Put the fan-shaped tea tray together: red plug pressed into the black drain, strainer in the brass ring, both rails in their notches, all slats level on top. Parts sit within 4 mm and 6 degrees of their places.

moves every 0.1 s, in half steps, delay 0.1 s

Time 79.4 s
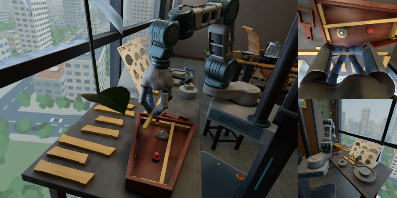C528 R512587383500600501412501452017t500482657i518500657m500518657r482500658e564505429

R485508390497490501500i487499493m498486493r515499492
R490520417497492501500i487499493m498486493r515499492
R492534452i487499493m498486493r515499492
R494550481i487499493m498486493r515499492
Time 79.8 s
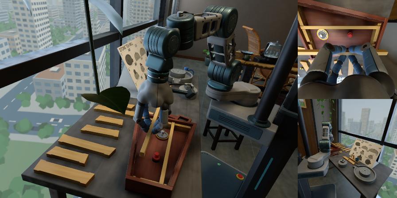C528 R509593364500600500415500447017t500482657i518500656m500518657r482500657e559514414

R499556496i487499493m498486493r515499492
R501550503i487499493m498486493r515499492
R501536503i487499493m498486493r515499492
R499520502500500500500i487499493m498486493r515499492
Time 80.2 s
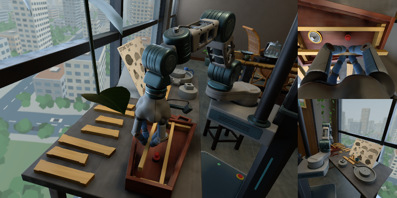C528 R509603364500600500415500447017t500482657i518500656m500518657r482500657e558516413

R500508500i487499493m498486493r515499492
Ri487499494m498486493r515499493
Ri487499494m498486493r515499493
Ri487499494m498486493r515499493
Ri487499493m498486493r515499492
Ri487499493m498486493r515499492
Ri487499493m498486493r515499492
Ri487499493m498486493r515499492
Ri487499493m498486493r515499492
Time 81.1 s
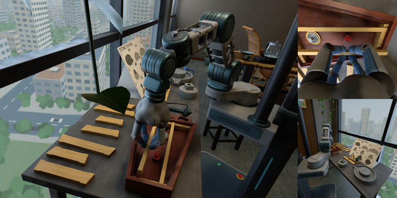C528 R509603364500600500415500447017t500482657i518500656m500518657r482500657e557516413

R497500501i487499494m498486493r515499493
R493502502500502500500i487499494m498486493r515499493
R493504502i487499494m498486493r515499493
R498506499i487499493m498486493r515499492
R500510500i487499493m498486493r515498492
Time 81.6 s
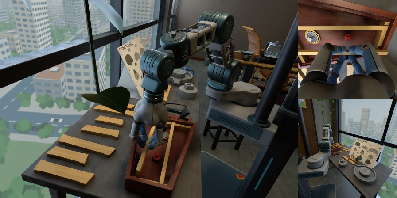C528 R508604364500600500415500448017t500482657i518500656m500518657r482500658e557517413

R502518501i487498493m498486493r515498492
R499520502i488498493m498486493r515498492
R497518501i488498494m498486493r515498493
R500514500i488498494m498486493r515498492
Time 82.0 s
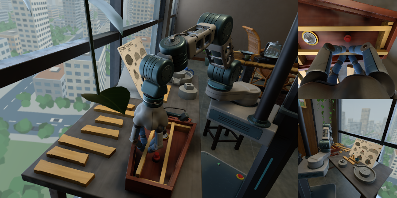C528 R508608364500600500415500448017t500482657i518500656m500518657r482500657e556518412

R504510499i487498494m498487493r515498492
R504506499i487498494m498486493r515498492
R500504500i487498493m498487493r515498492
R497506501i487498493m498487493r515498492
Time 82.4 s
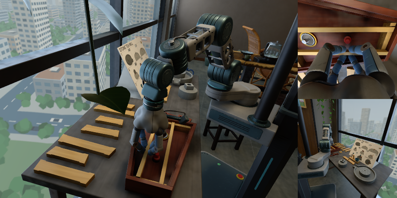C528 R508610364500600500415500448017t500482657i518500656m500518657r482500657e556519412

R497508501i487498493m498487493r515498492
R500506500i488498494m498487493r515498492
Ri488498494m498487493r515498492
R502500501i488498494m498487494r515498493
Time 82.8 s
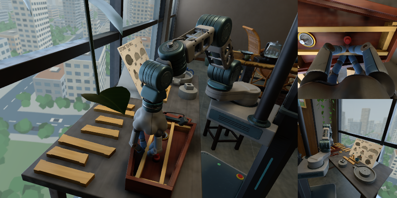C528 R508611364500600500415500448017t500482657i518500656m500518657r482500657e555519411

Ri488498494m498487494r515498493
Ri488498494m498487494r515498493
Ri488498494m498487493r515498492
Ri488498494m498487493r515498492
Ri488498494m498487493r515498492
Ri488498494m498487494r515498493
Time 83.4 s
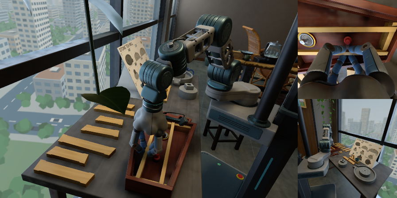C528 R508611364500600500415500448017t500482657i518500656m500518657r482500657e555519411

R500502500i488498494m498487494r515498493
R500504500i488498494m498487494r515498493
R500506500t500505498i494499497m499493497r508499496
Rt500499500i500500499m500500499r500500499
Rt500498500i502500500m500502500r498500500
